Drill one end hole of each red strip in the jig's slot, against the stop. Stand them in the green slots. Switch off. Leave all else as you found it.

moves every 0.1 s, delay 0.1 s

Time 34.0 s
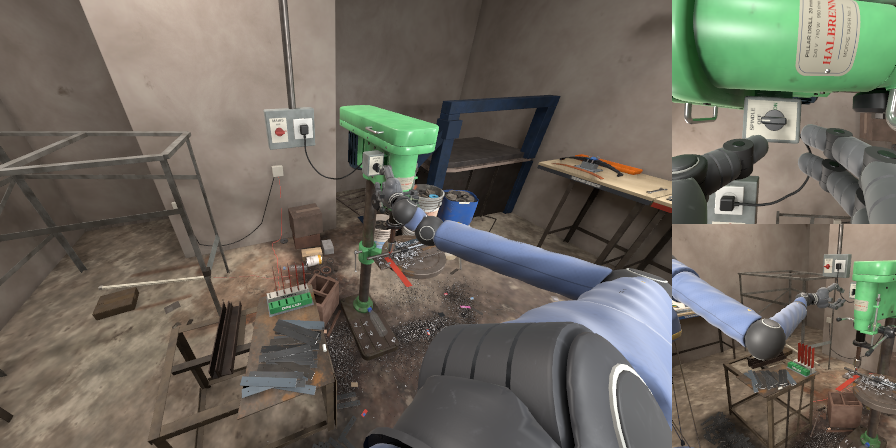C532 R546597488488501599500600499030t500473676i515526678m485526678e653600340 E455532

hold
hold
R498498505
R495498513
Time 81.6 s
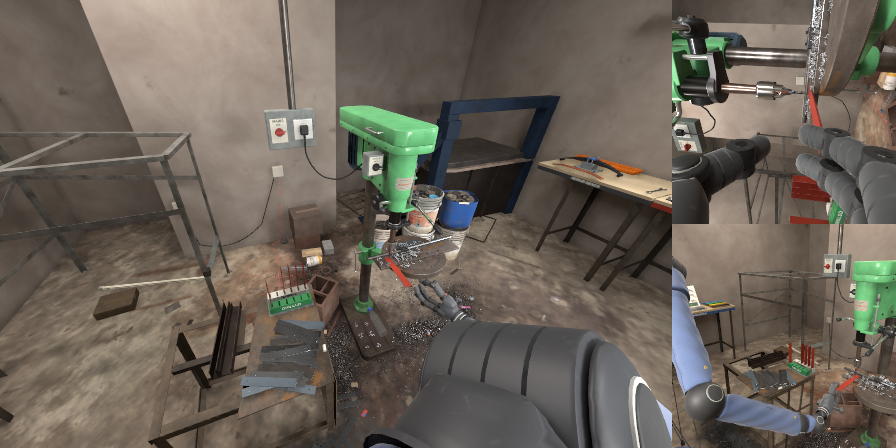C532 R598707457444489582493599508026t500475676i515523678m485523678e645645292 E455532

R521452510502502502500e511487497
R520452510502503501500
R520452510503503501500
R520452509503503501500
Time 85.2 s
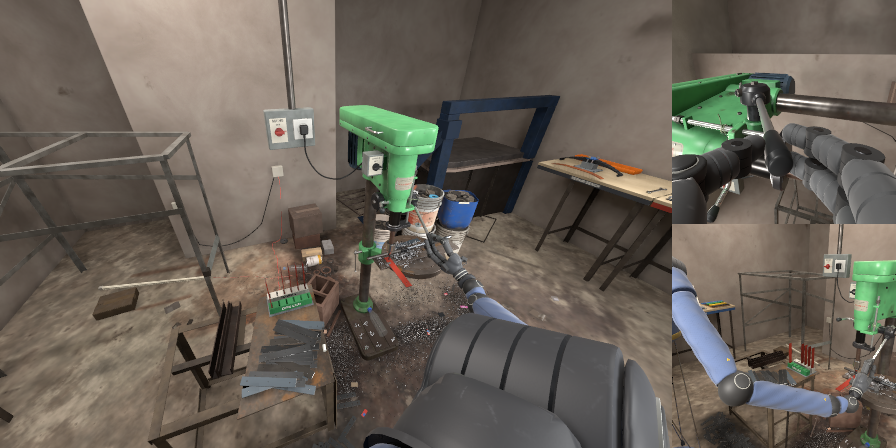C532 R612677493454468583484595527015t500471677i515507678m485510678e633649319 E455532

R498502502500500500500t500522492i500489495m500487494
R498502502m500485493
R498503501500500500500i500492497
R498502501i500493497
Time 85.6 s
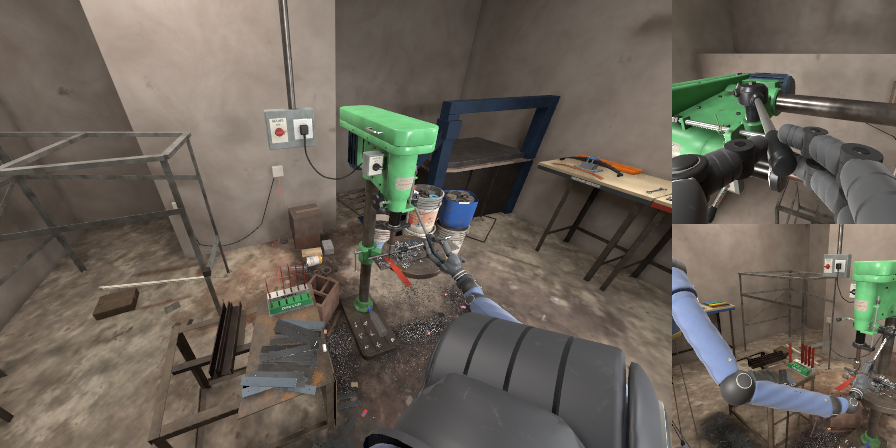C532 R611679495454468583484595528010t500474676i515503675m485510678e631650321 E455532

R498503502500500500500
R498504502500500500500
R498505503
R498506503499500500500
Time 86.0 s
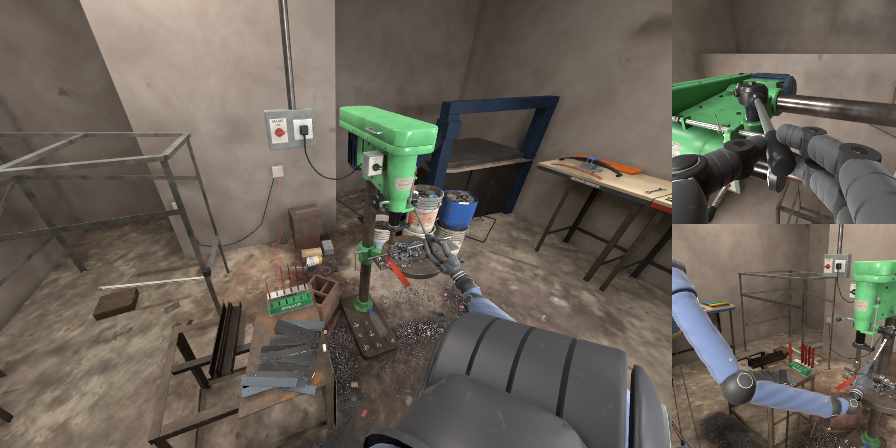C532 R611679496454466582483594530010t500473676i515502675m485509677e629651323 E455532

R498506504499500500500i500494497m500487495
R498506504499500500500
R498506504499500500500
R497506505499500500500
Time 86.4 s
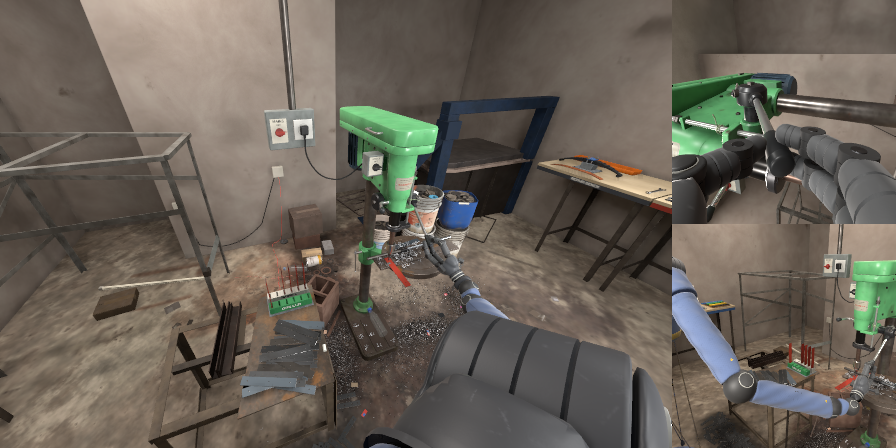C532 R611680497454465582482594530010t500472676i515501675m485508678e626652325 E455532

R497506505
R497506505499500500500
R497505505
R497505505499500500500
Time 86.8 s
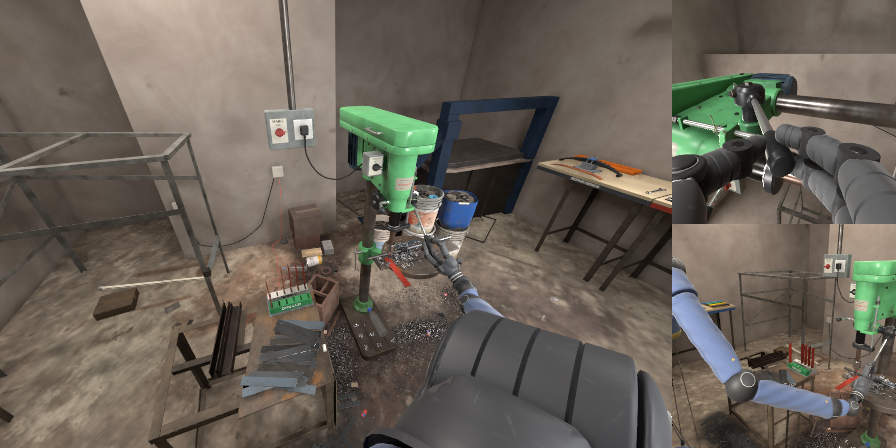C532 R610682498454464581482593531010t500472676i515501675m485508678e624654327 E455532

R498505505
R497505505
R497505505
R497505505499500500500
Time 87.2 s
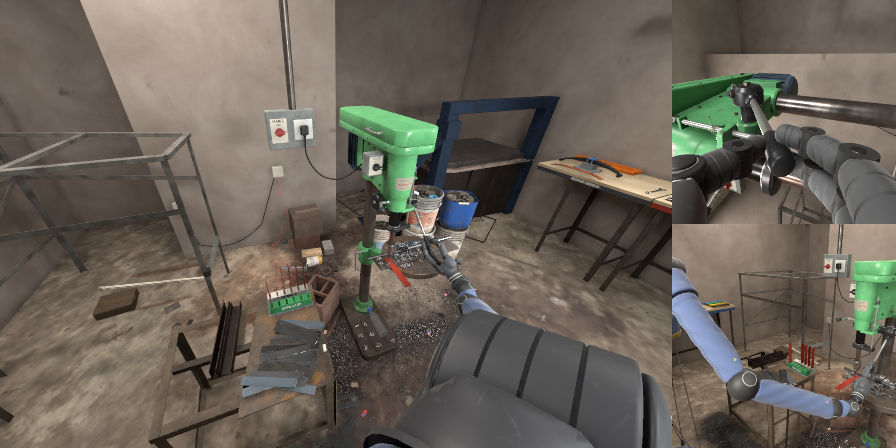C532 R610683499455463581482593532010t500472676i515501675m485508678e622654329 E455532

R497505505
R497505506
R497505506
R497505506499501500500
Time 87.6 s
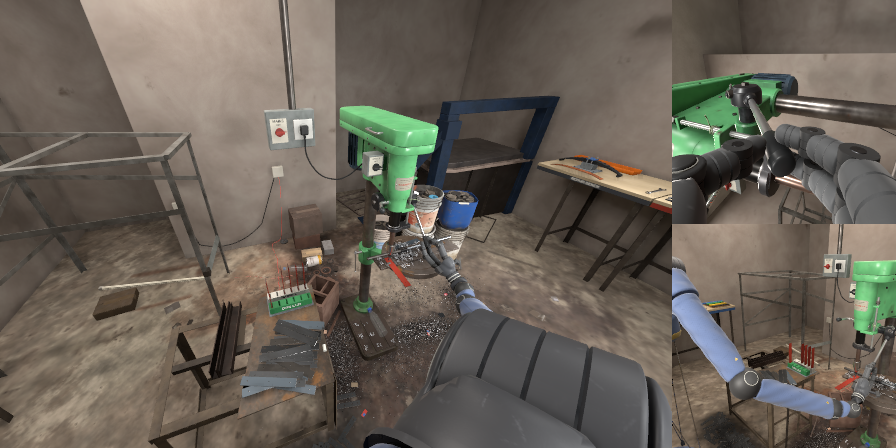C532 R610684500455462581481592533010t500472676i515501675m485508678e619655331 E455532

R497505506
R497506507
R497506507499500500500
R496507508
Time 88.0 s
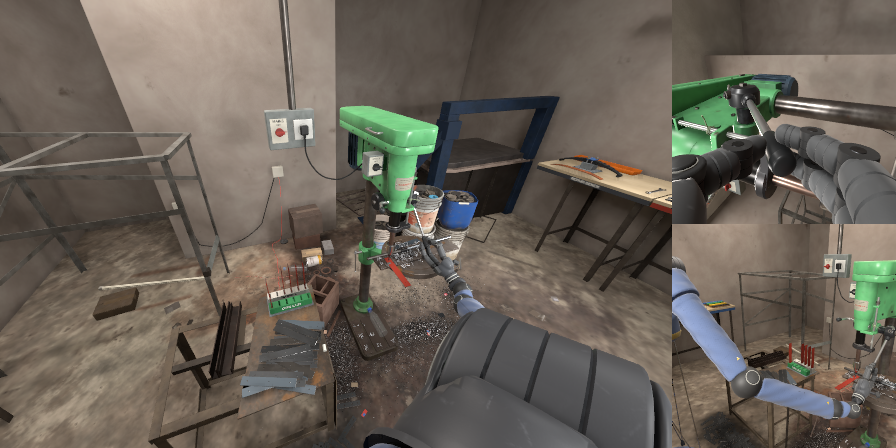C532 R609686501455461580481592534010t500472676i515501675m485508678e616656334 E455532

R496507509
R496507508498500500500
R497503504t500520493i500492496m500485492
R498500501
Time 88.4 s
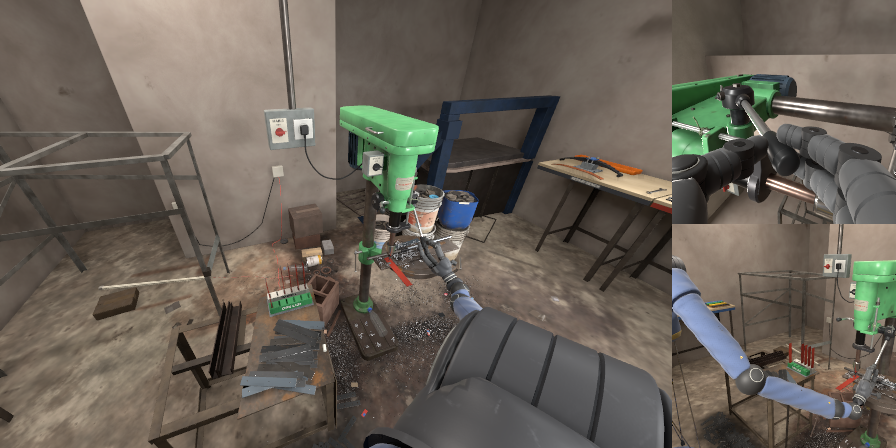C532 R608689503456460580480592535010t500474676i515503675m485511679e612657337 E455532

Rt500519494i500491495m500483491
hold
hold
R501496496498500499500
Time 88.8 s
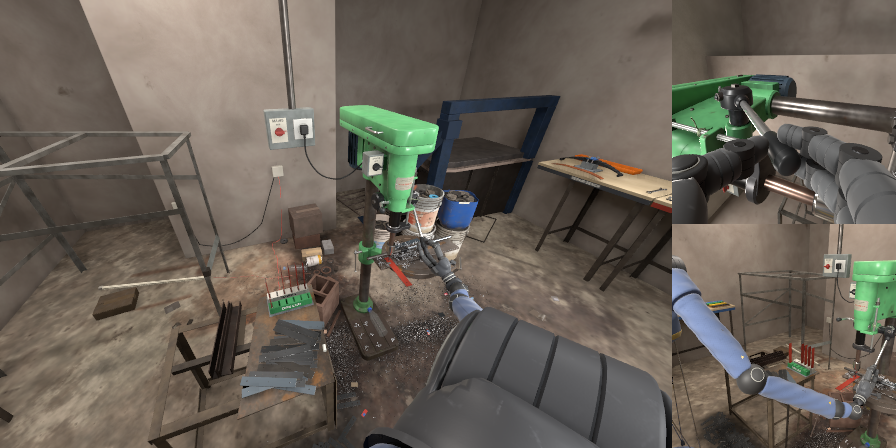C532 R608689504456460580480592535010t500475676i515503675m485511679e612657337 E455532

R502492492t500526489i500485491m500476487
R504486487497500498500t500528488i500483490m500475486
R505482483496500498500t500522492i500487493m500481490
R506477480495499498500t500507498i500496499m500494498e534487471
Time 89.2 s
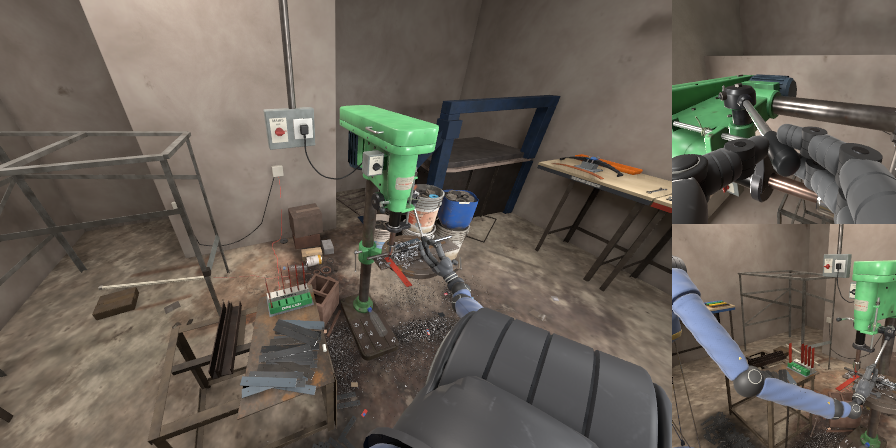C532 R609685500455462581482593533009t500475676i515502675m485510678e622654328 E455532

R506474479495499497500t500499500i500502501m500502501e534484470
R506469479495500497500t500498500i500503501m500503501e535482469
R506466479495500497500t500497500i500505501m500505501e535478472
R505464480495499497500t500497500i500506501m500505500e532477474
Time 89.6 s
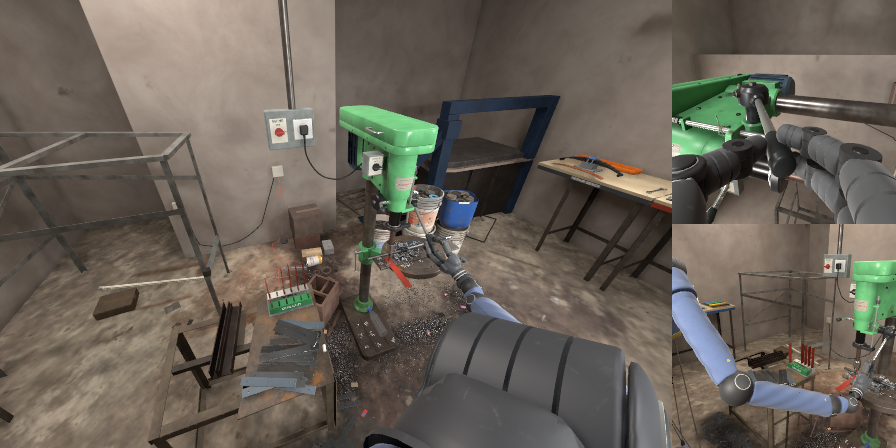C532 R612674492454470584485595526014t500472676i515504675m485512679e637646314 E455532

R504464483495499497500t500496500i500517502m500512500e528477478
R503468486496499498500t500497500i500516502m500509499
R503472488497500498500t500498500i500513502
R504480488498500498500t500499500
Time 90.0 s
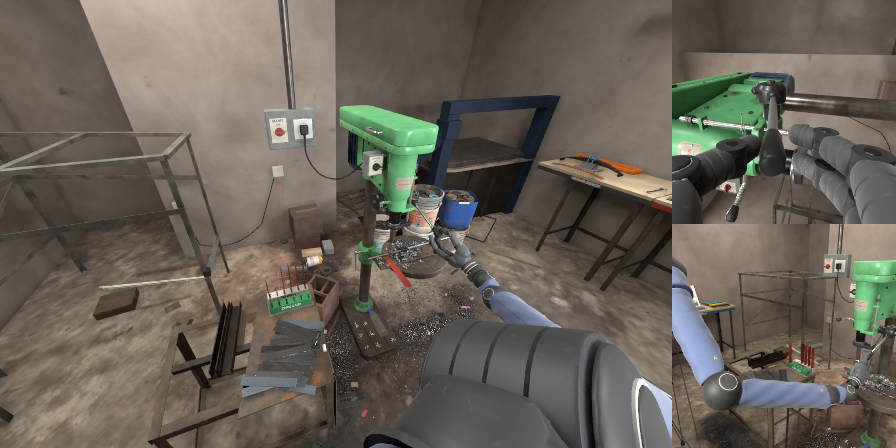C532 R614661486453478585488598519032t500466677i515519677m485522679e649636304 E455532

R505487484i500500501m500498499
R507496477t500508498i500494498m500492498
R508502471500499500500t500503500i500499500m500499500
R507511467t500510500i500501500
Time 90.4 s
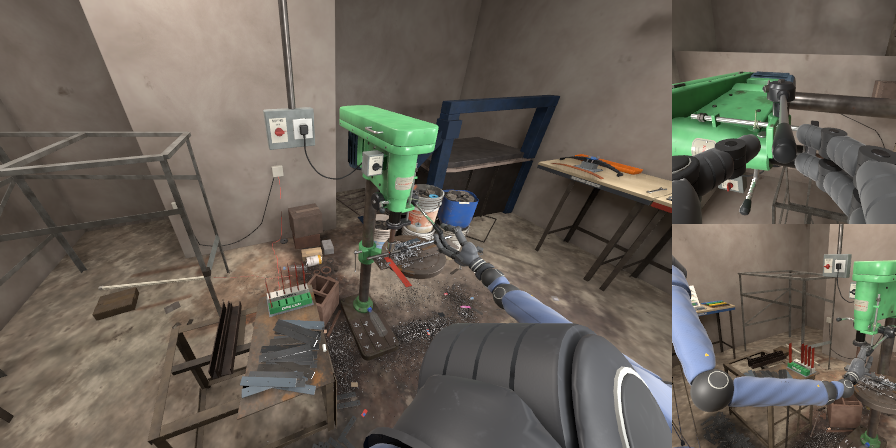C532 R617658478453480586490598517028t500469676i515519677m485519677e654632295 E455532

R504518468t500508498i500495498m500495498
R495529474500499500500t500502500i500502500m500501500
R486537480500498500500t500502500i500499500m500499500
R479543485500498499500t500511497i500494498m500494498
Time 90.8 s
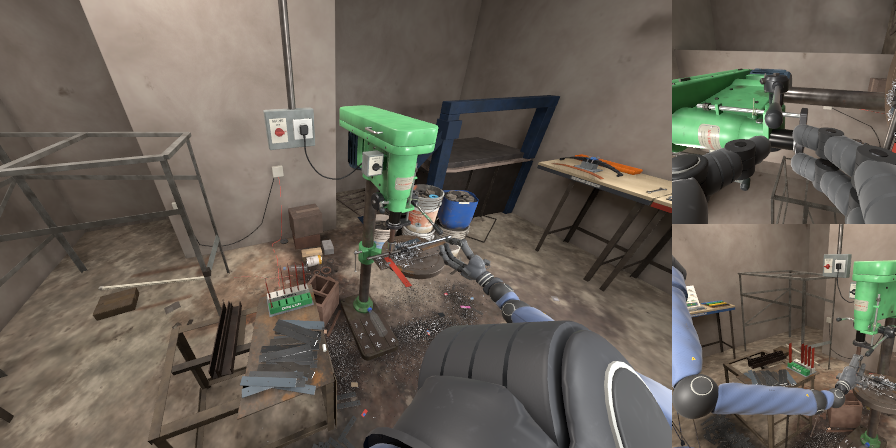C532 R617667466451481585490598516021t500475675i515518677m485518677e653636288 E455532

R476546487500498499500t500501501i500503501m500503501e481525503
R475546488500497499500t500503500i500499500m500499500e480525505
R475547487499497499500t500496503i500506502m500506502
R476546488499498499500t500498501m500503501
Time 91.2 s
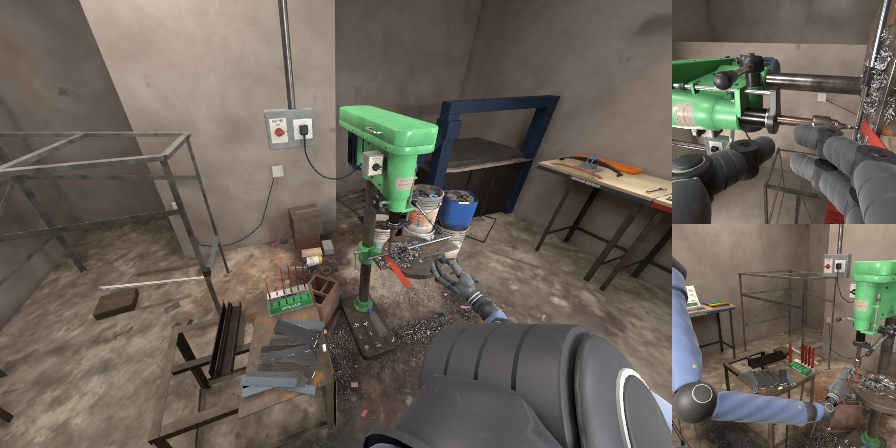C532 R607687460449481584490598516017t500479676i515518677m485518677e646646288 E455532

R476546487499498499500
R476545488499498499500
R477543490499498499500
R479539494499498499500
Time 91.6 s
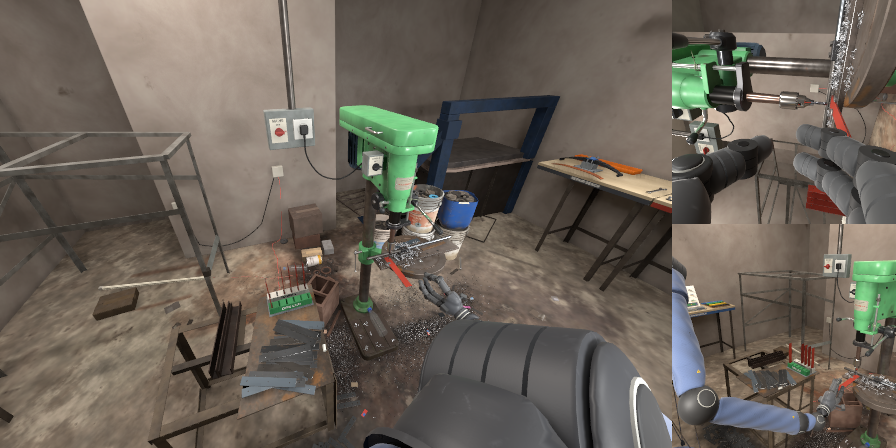C532 R598707455446482582490598515021t500477676i515521678m485521678e638654290 E455532

R483534498
R487525501
R491517502
R495507501
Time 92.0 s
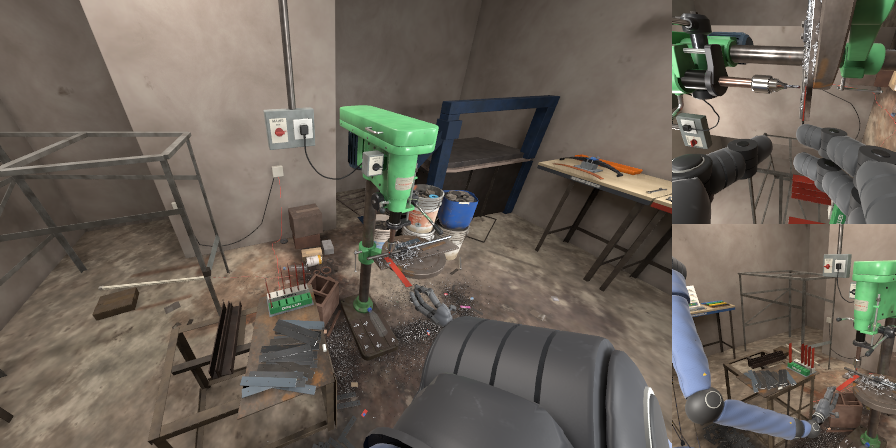C532 R591721455445483582490598515021t500477676i515521678m485521678e631660294 E455532

hold
hold
hold
hold
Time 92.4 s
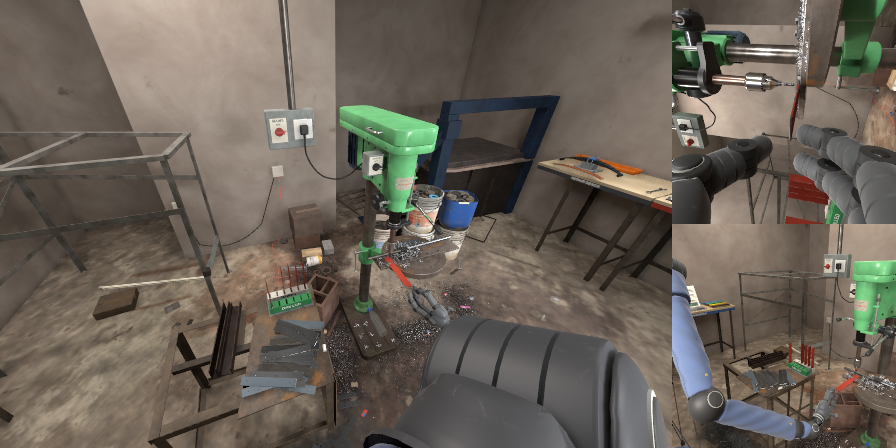C532 R590722455445483582491599514021t500477676i515521678m485521678e631660294 E455532

hold
hold
hold
R497499504
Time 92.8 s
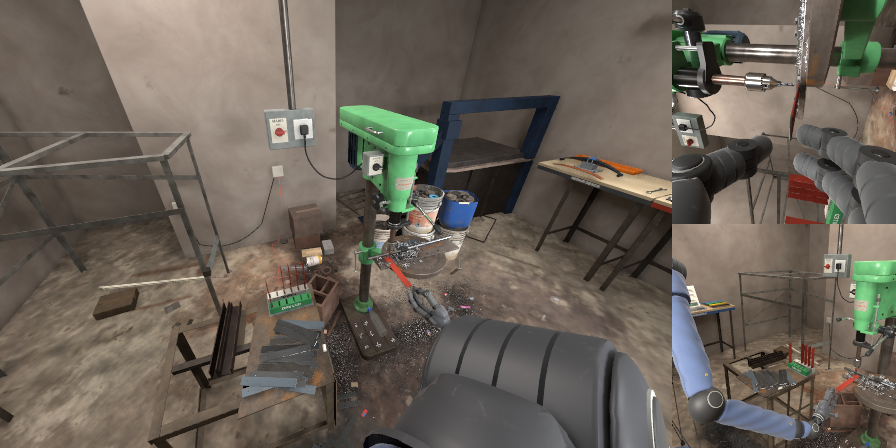C532 R590722455445483582491599514021t500477676i515521678m485521678e631660294 E455532

R496499510t500504500i500496500m500496500
R494499516t500507498i500495499m500495499
R493499519t500503500i500497500m500497500
R492498520t500507497i500494498m500494498
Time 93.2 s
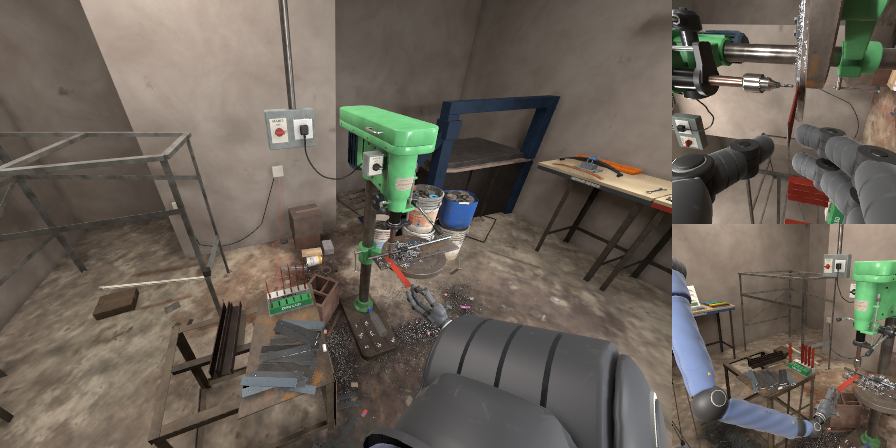C532 R588723460445483582491599514014t500482676i515518678m485518678e628661300 E455532

R493498519t500515494i500488495m500488495
R494498516t500499501i500501500m500501500
R495497513t500494503i500504502
R497498507t500491504i500507504m500507504
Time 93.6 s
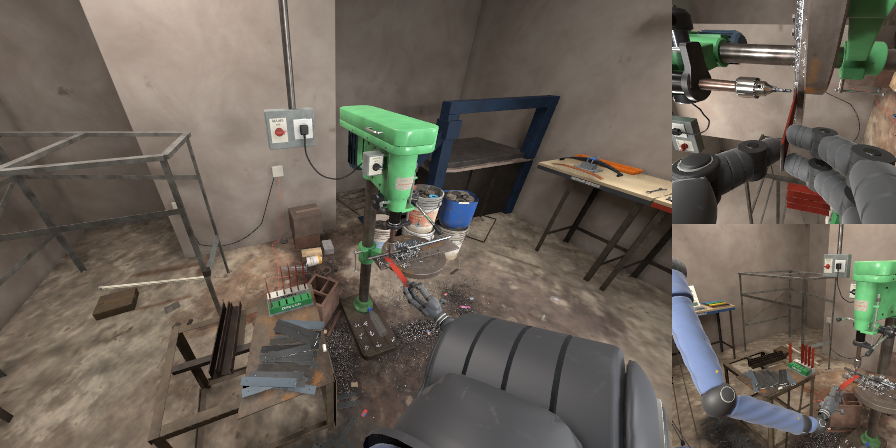C532 R586723468445483582491599514004t500486674i515513676m485513676e625662306 E455532

Rt500496502i500503502m500503502
Rt500499500i500501500
Rt500505500i500495500m500495500
Rt500506500i500494500m500494500
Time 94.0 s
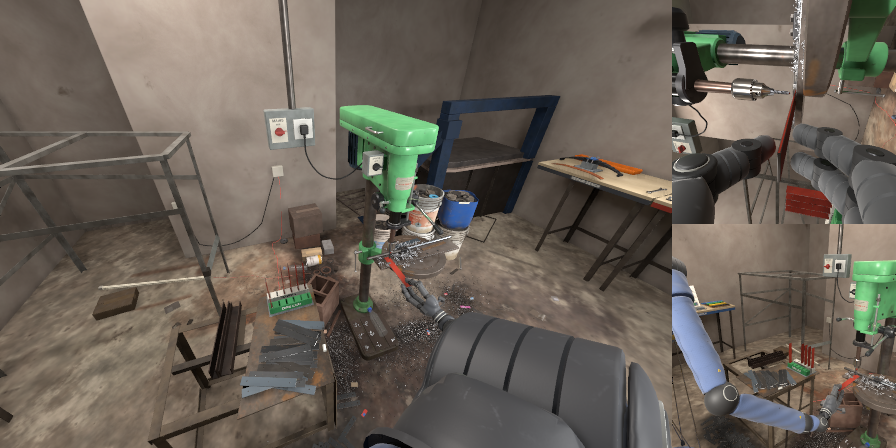C532 R585723469445483582491599514014t500481677i515517678m485518679e625662307 E455532

Rm500494500
Rt500506499i500494499m500494499
Rt500506499i500494499m500494499
Rt500503499i500497499m500497499
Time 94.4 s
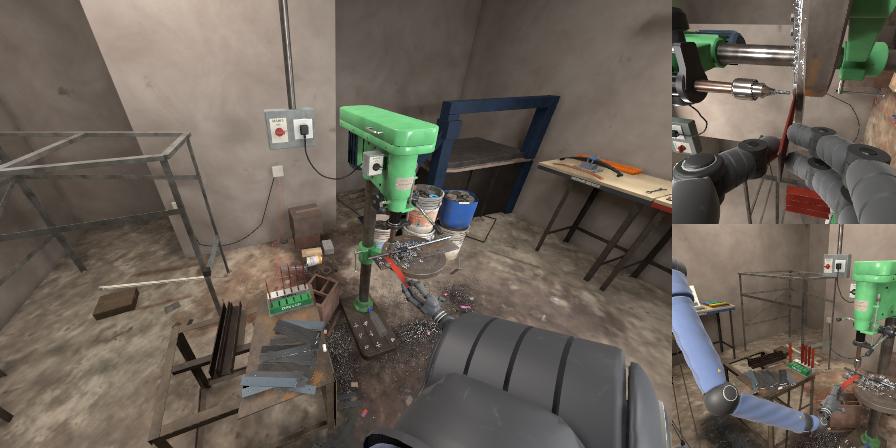C532 R585723469445483582491599514001t500487677i515511678m485511678e625662307 E455532

Rt500513494i500490495m500489495
Rt500523487i500482491m500481491
Rt500528483i500477488m500477488
Rt500527484i500478489
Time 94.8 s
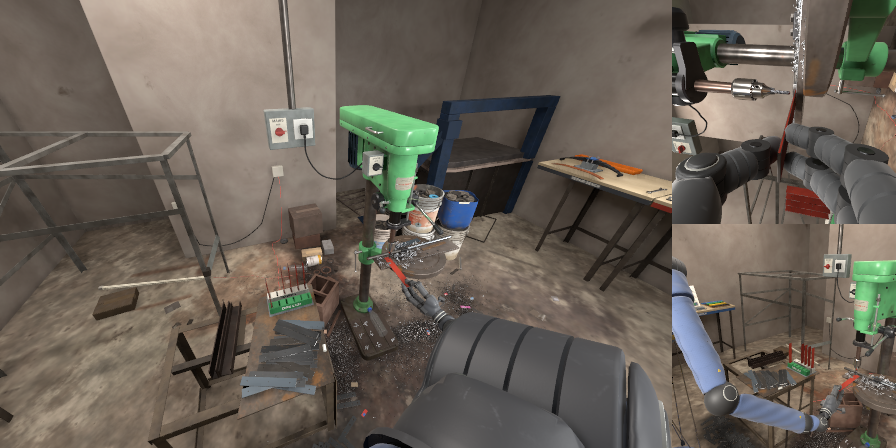C532 R585723469445483582491599514000t500489676i515509677m485509678e625662307 E455532

Rt500527484
R500498498
R502497494e497503497
R504497488500500499500e501501491
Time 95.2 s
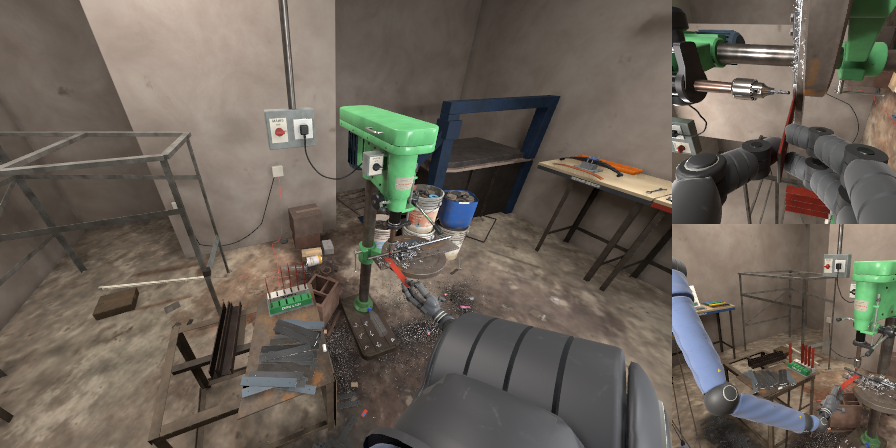C532 R585723469445484582491599514000t500490676i515509677m485509677e625662305 E455532

R506496480e507498485
R508494473
R510493466500500500500
R509492462499500501500
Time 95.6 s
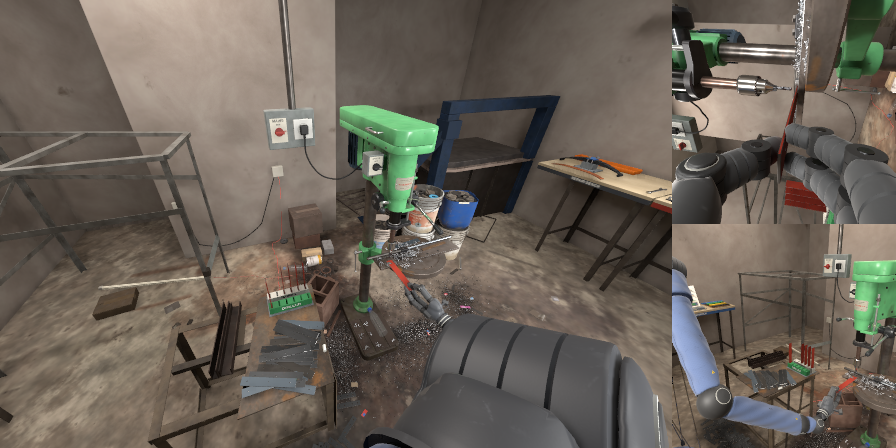C532 R588721460445485582492599513000t500490676i515509677m485509677e632659295 E455532

R501491462497500502500
R490490466495500504500
R474489474492500506500
R460488481488500507500e505498476
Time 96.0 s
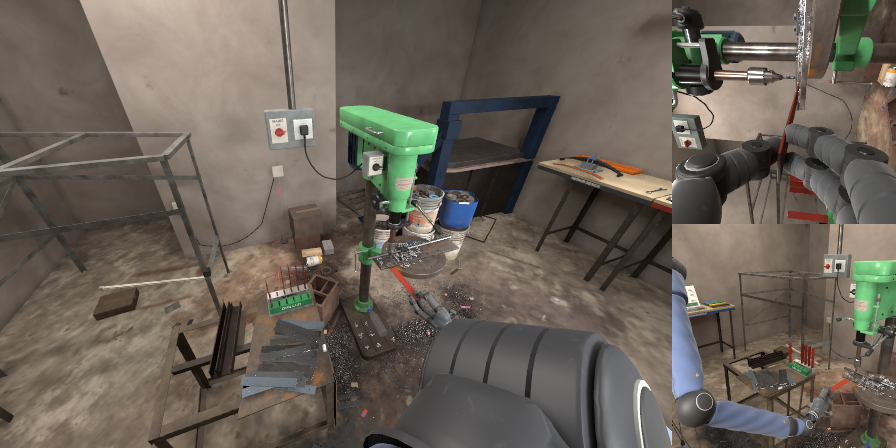C532 R587718445446489583489599506000t500490676i515509677m485509677e639654281 E455532

R451488485486501509500e501500480
R447488487485502509500e498502485
R445489491485503509500e494506489
R444490494485504508500e489512493
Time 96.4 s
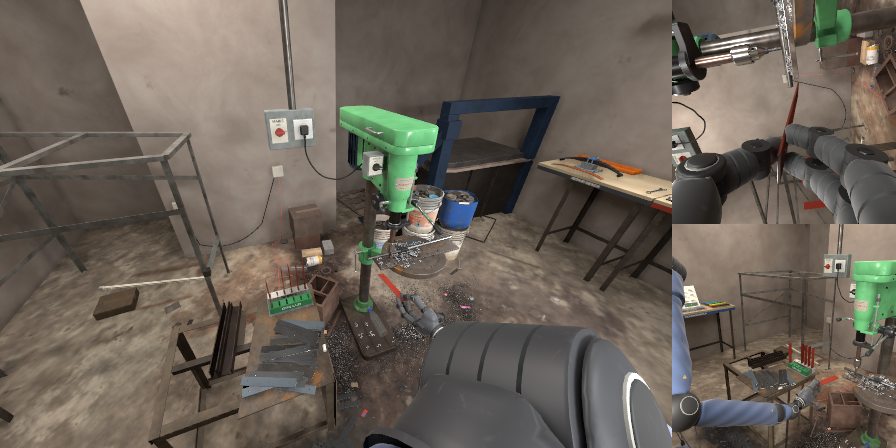C532 R567714439449501586477596485000t500490676i515509677m485509677e639655273 E455532

R443490497485505508500
R443491498485506508500
R443492499485507508500
R443492499485507507500
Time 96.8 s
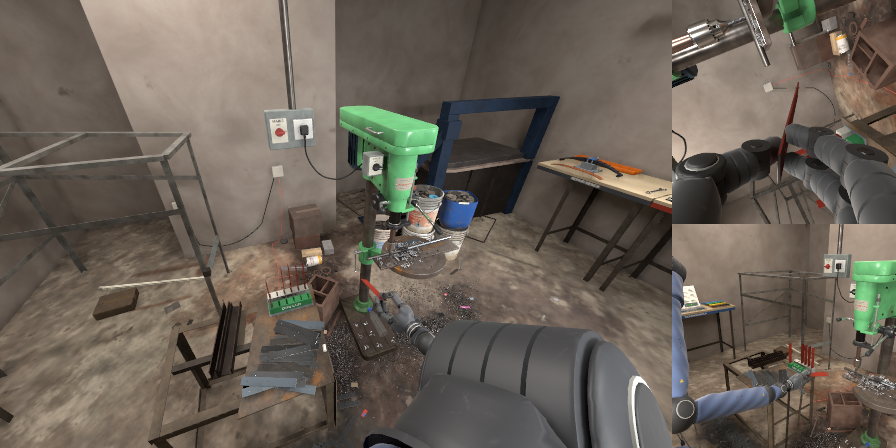C532 R543711438455516588464587466000t500490676i515509677m485509677e631663272 E455532

R443492499485507507500
R443492500485506508500
R443492500484507508500
R443491499484507507500e459526518
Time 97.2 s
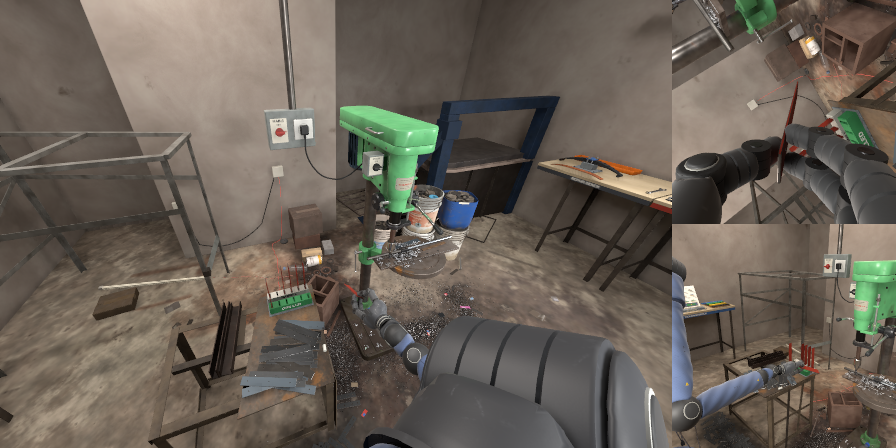C532 R519709438462531587450572452000t500490676i515509677m485509677e617674277 E455532

R443491499485507507500e455526519
R444491499485507508500e452525522
R444491500485507508500e449523524
R443492499484506508500e445521524
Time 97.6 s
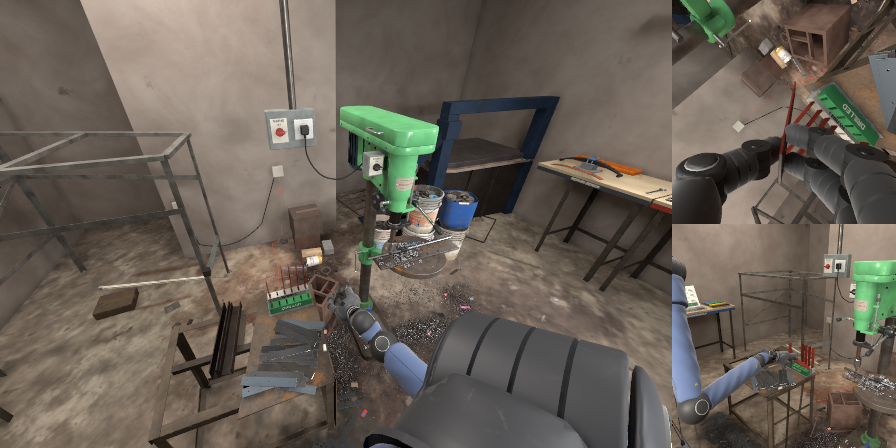C532 R495706438467547582437554444000t500490675i515509677m485509677e596685285 E455532

R444491500484507508500e441519524
R445491499485507507500e437518523
R444491500485507507500e432516521
R445492501485507508500e427512519
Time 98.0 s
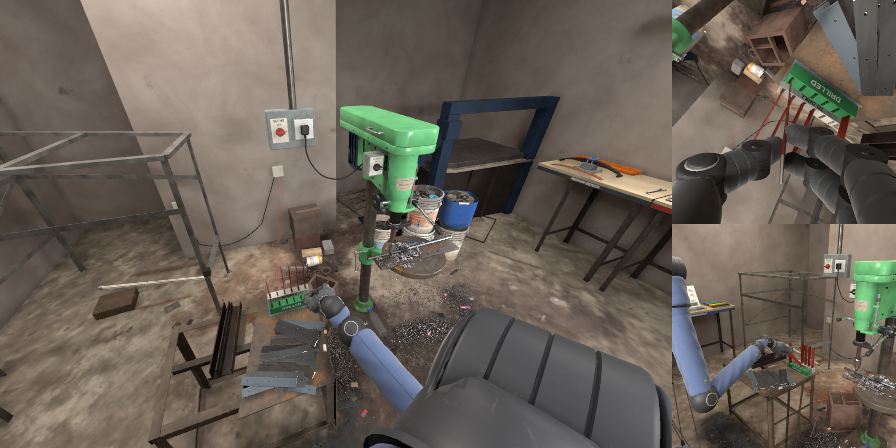C532 R472704438469562573427533441000t500490675i515509677m485509677e570692294 E455532

R447493504485508508500e426508518
R451495508487509508500e430504519
R457499516489510508500e439499522
R463502521490511507500
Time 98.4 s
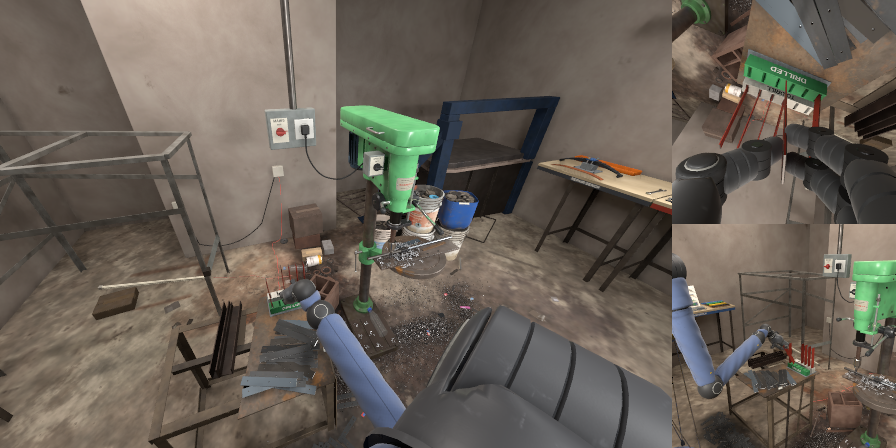C532 R450703441470572562417512446000t500490675i515509677m485509677e543694303 E455532

R468503524491512507500
R472503523493511507500
R478502518495509505500
R486500511497506503500
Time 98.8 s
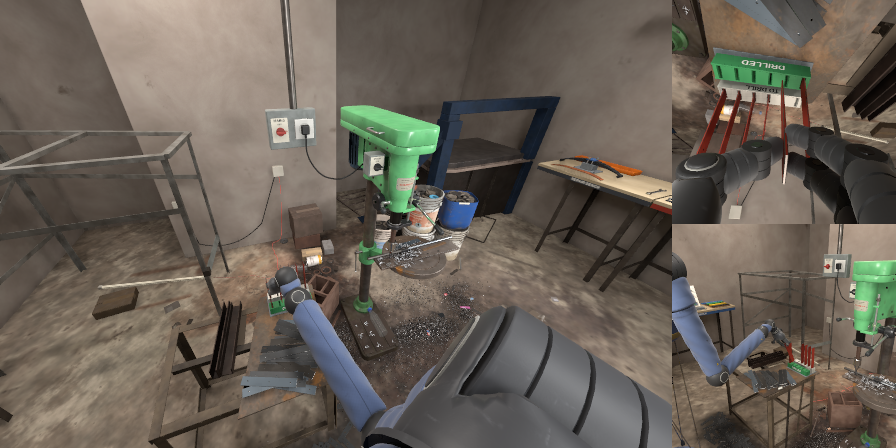C532 R437706451472577557408497460000t500490675i515509677m485509677e528691313 E455532

R494499504
hold
hold
hold
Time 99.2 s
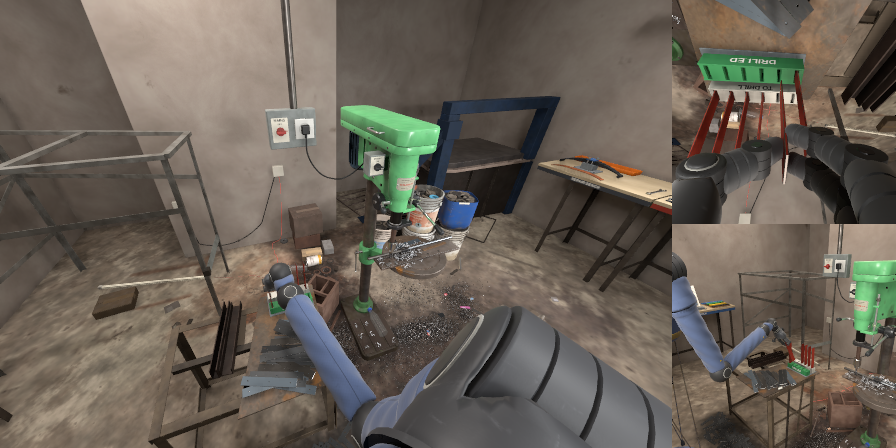C532 R434706453473578557407495463000t500490675i515509677m485509677e526690314 E455532

Rt500526486i500477489m500477489
hold
hold
hold
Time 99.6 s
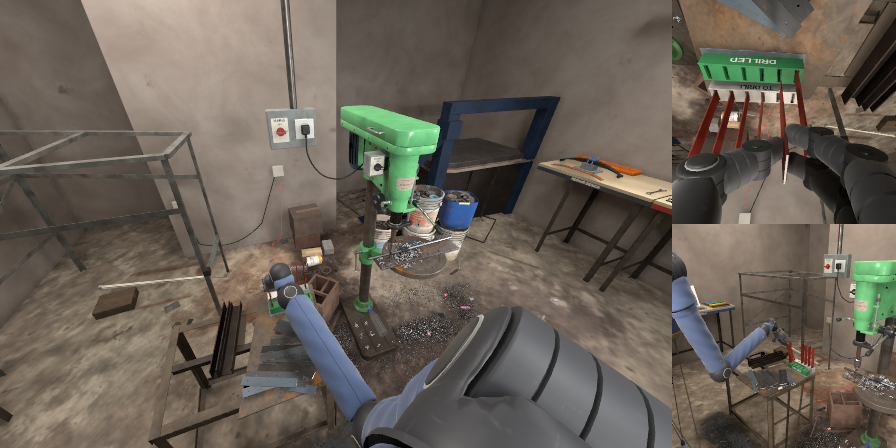C532 R434706453473578557407495463000t500490675i515509677m485509678e526690314 E455532

hold
hold
hold
hold
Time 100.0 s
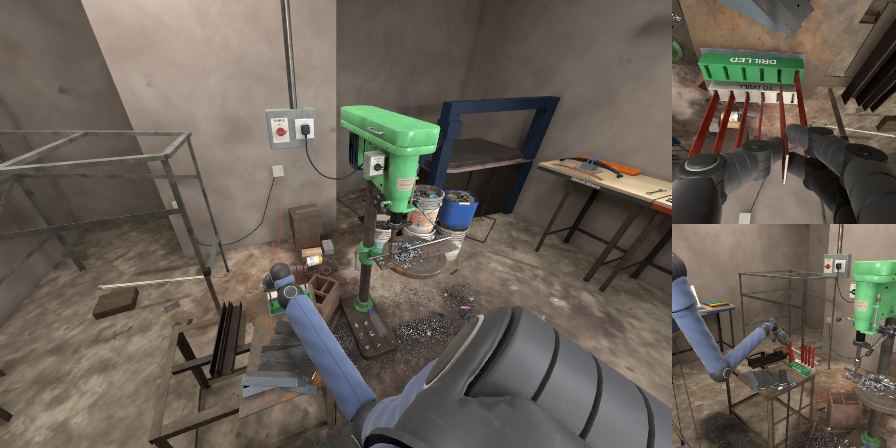C532 R434706453473578557407495463000t500490675i515509677m485509678e526690314 E455532

hold
hold
hold
hold
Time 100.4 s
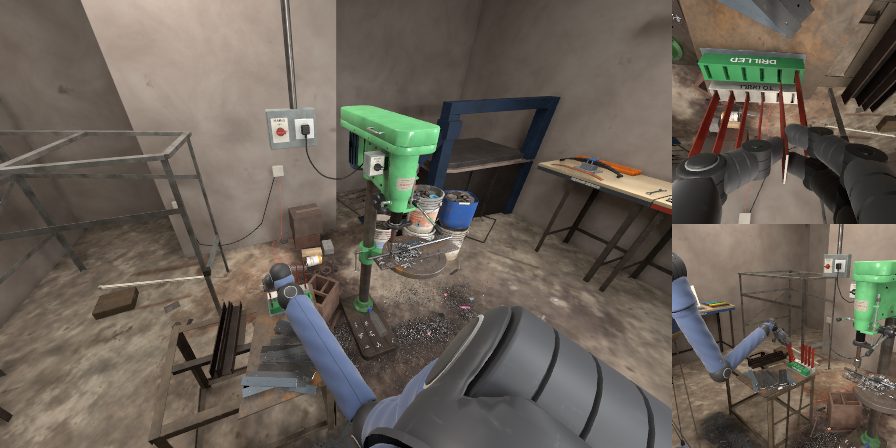C532 R434706453473578557407495463000t500490675i515509677m485509678e526690314 E455532

hold
hold
R500500500
R499502502501501501500
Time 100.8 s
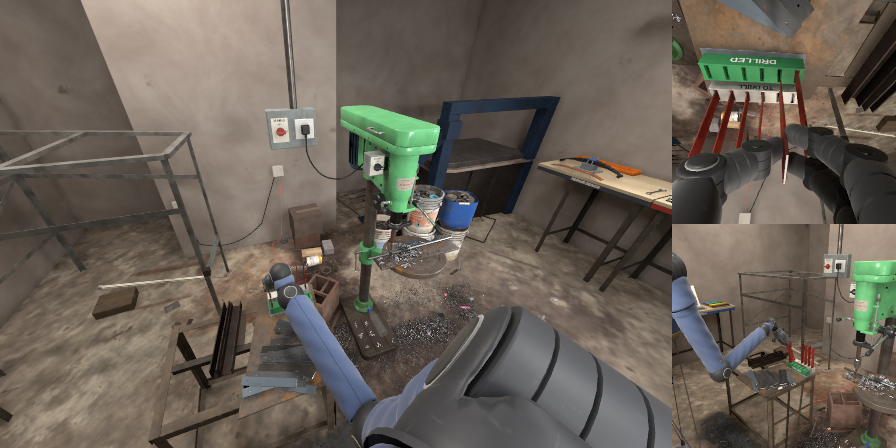C532 R434706453473578557407495463000t500490675i515509677m485509678e526690314 E455532

R499504502
R499504502501501501500
R500504502
R500504501e494500498
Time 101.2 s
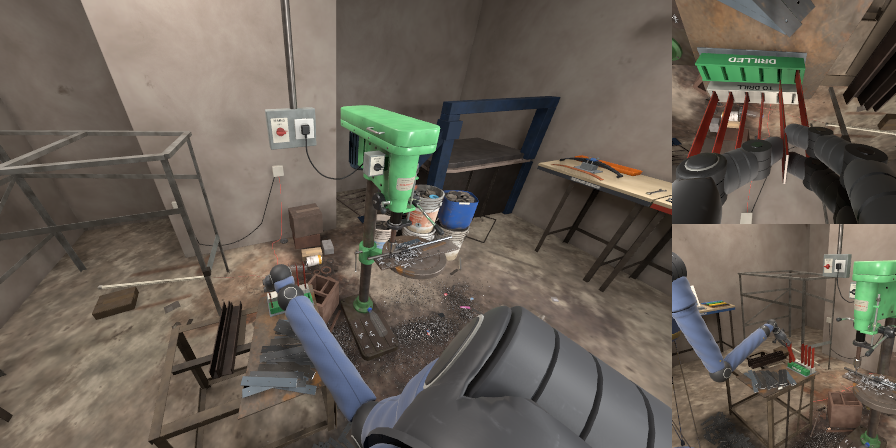C532 R434709454473577558407494464000t500490675i515509677m485509678e526690314 E455532

R500505499
R499505498
R500506498t500525486m500477488
R500506499
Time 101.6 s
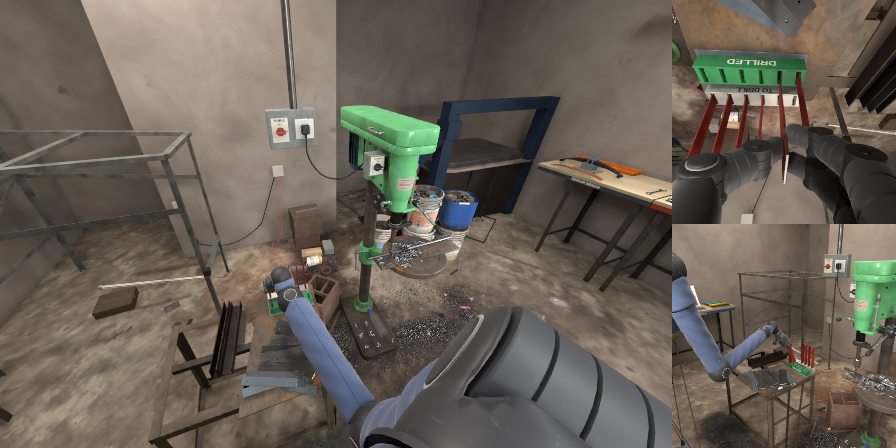C532 R434712455473577558407494464000t500490675i515509677m485509678e525690313 E455532

hold
hold
hold
hold
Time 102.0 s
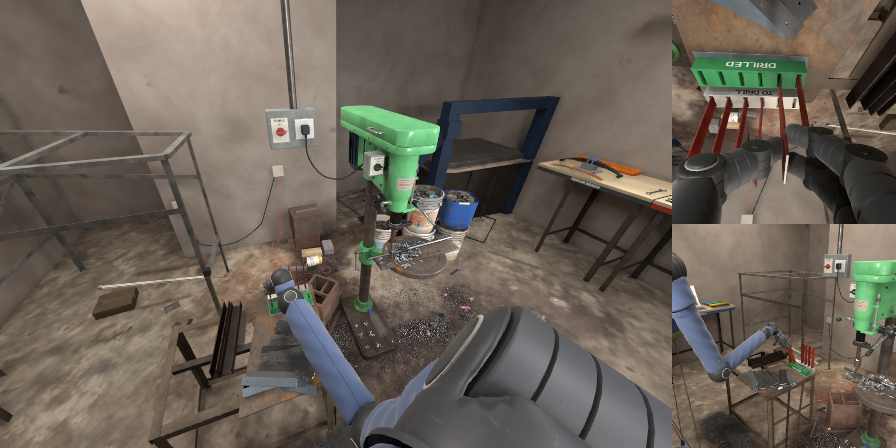C532 R434714455473577558407494464000t500490675i515509677m485509678e525690313 E455532

R500499498
R501497496499500500500
R502495496496500499500
R501492500493500497500
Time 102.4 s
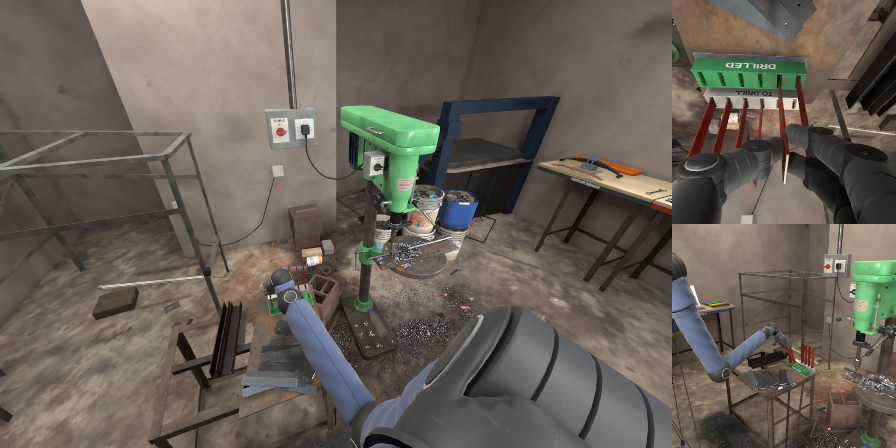C532 R434714454473578557407494464000t500490675i515509677m485509678e524690313 E455532

R498491506490500496500
R494492514486500495500
R492493520484500495500
R491494524483499496500
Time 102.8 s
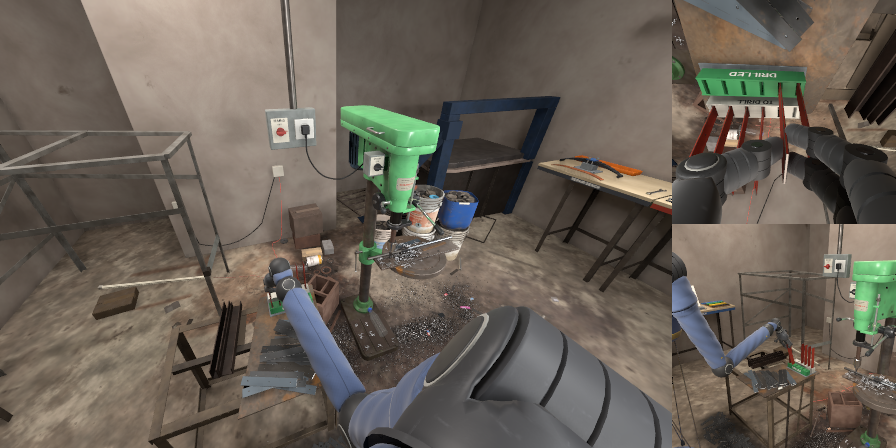C532 R433712458478588543406494465000t500490675i515509678m485509678e511684324 E455532

R492497525483498498500
R494501520486497504500
R498506514490496511500
R499511508492495515500
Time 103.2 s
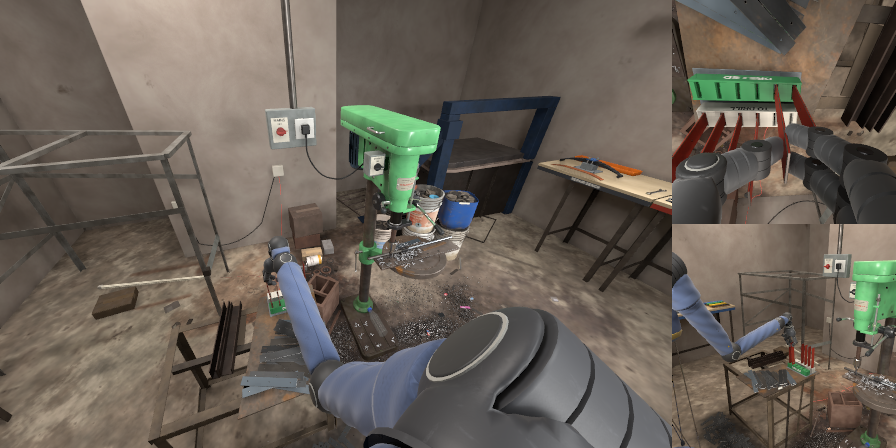C532 R430713467475594521408484464000t500490675i515509678m485509678e491673333 E455532

R500512506494495516500
R501513503495495516500i500477488m500476487
R501512501495496515500
R500507500497498509500
